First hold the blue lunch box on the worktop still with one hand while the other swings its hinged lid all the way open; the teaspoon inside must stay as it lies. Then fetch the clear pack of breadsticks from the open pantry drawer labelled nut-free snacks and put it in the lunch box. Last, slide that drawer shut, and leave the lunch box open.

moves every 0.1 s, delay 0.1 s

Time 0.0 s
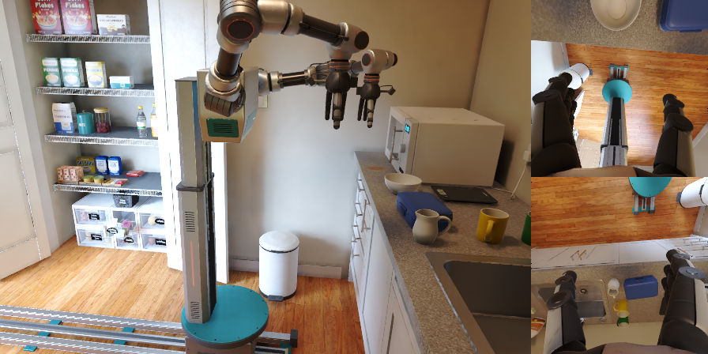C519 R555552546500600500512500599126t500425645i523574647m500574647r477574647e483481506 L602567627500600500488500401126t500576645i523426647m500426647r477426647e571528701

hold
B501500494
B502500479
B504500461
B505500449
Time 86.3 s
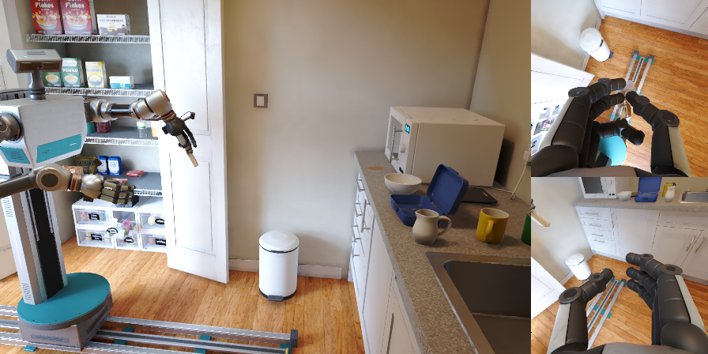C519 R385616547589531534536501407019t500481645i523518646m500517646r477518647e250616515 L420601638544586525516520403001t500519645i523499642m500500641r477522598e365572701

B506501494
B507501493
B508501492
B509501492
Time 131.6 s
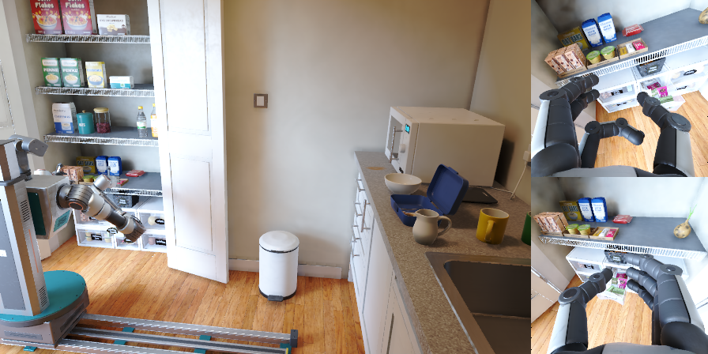C519 R258706817485533593599500516019t500481645i523518646m500517646r477518647e316746729 L182706824515540590591531471055t500535645i523462646m500463646r477522598e092707769

R500508500e500508500 L500508500e500508500
R500513500e500513500 L500513500e500514500
R500518500e500518500 L500518500e500518500
R500522500e500521499 L500522500e500521500
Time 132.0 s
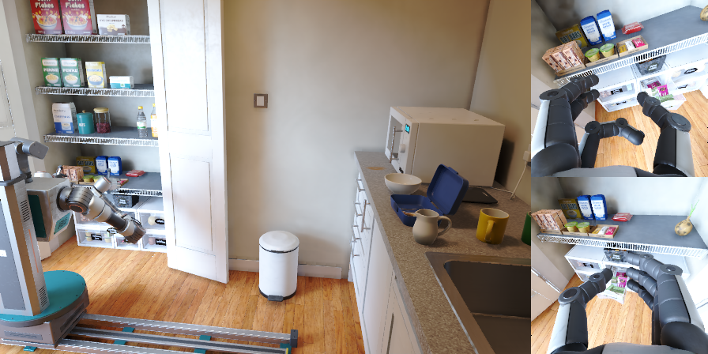C519 R258710816485533593599500516019t500481645i523518646m500517646r477518647e317749729 L182710824515540590591531471055t500535645i523462646m500463646r477522598e092710769

R500525500e500523496 L500526500e500524499
R500524500e500522496 L500525500e500523499
R500521500e500521499 L500521500e500521500
R500520500e500520500 L500520500e500520500
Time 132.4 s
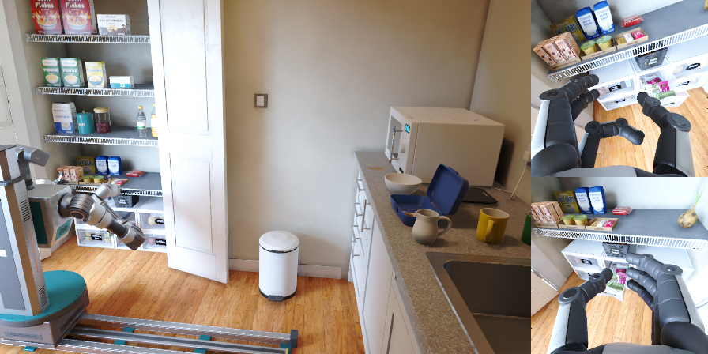C519 R258721816485533593599500516019t500481645i523518646m500517646r477518647e317759728 L182721824515540590591531471055t500535645i523462646m500463646r477522598e092720769

R500520500e500520500 L500520500e500520500
R500520500e500520501 L500520500e500520500
R500522500e500521500 L500522500e500521500
R500521500e500521500 L500521500e500521500
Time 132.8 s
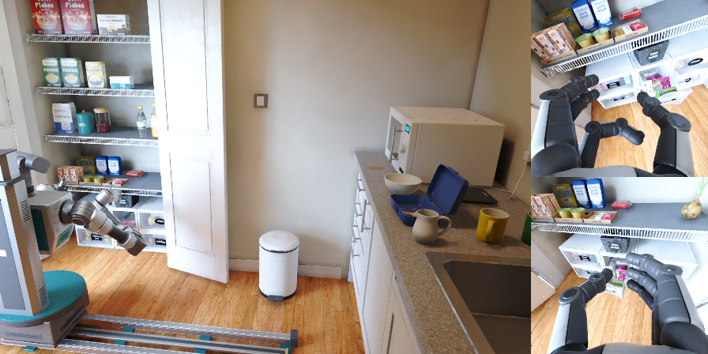C519 R258730816485533593599500516019t500481645i523518646m500517646r477518647e317768728 L182730824515540590591531471055t500535645i523462646m500463646r477522598e092729769

R500520500e500521500 L500520500e500521500
R500521500e500521500 L500521500e500521500
R500521500e500521500 L500521500e500521500
R500521500e500521500 L500521500e500521500
